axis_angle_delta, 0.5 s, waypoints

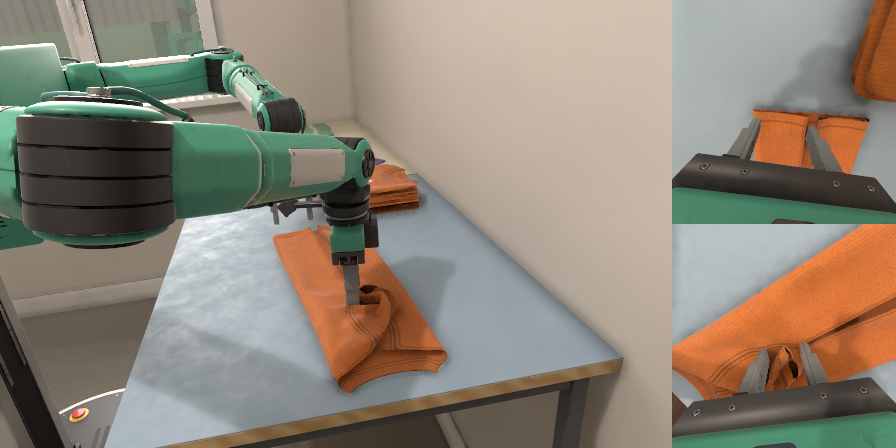R 596 -266 34, 0 0 -100, 26 96 0, 42. L 544 33 53, -1 0 -100, 100 -7 -1, 61. Base. Camera 461 -898 428, 17 90 -40, 97 -22 -9

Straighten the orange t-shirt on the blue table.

right position: 0.0 0.0 -0.2; rotation: -0.11 -0.26 -0.96 0.6; gripper: 3.2
left position: 0.1 0.1 -0.1
